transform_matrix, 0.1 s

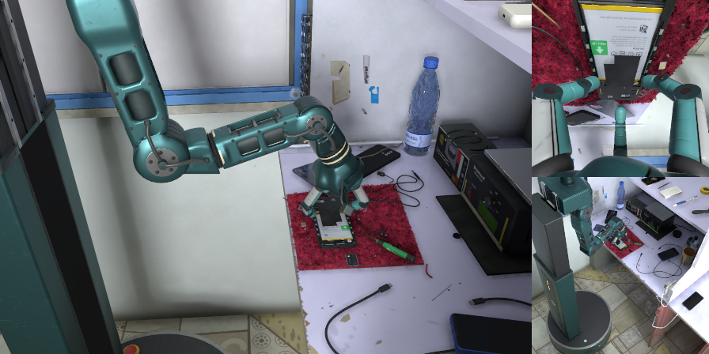R 444 119 35, -4 39 -92, -89 41 21, 64, tips 0 -42 149, 38 22 151, -30 17 149. Camera 280 -698 628, 3 84 -54, 100 -5 -2
matrix: -0.462 -0.886 -0.039 0.444 -0.825 0.413 0.386 0.119 -0.326 0.211 -0.922 0.035; gripper: 0.064; thumb: 0.000 -0.042 0.149; index: 0.038 0.022 0.151; middle: -0.030 0.017 0.149

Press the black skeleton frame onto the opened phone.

matrix: -0.461 -0.886 -0.038 0.444 -0.824 0.412 0.389 0.119 -0.329 0.211 -0.920 0.036; gripper: 0.063; thumb: 0.000 -0.043 0.150; index: 0.038 0.022 0.152
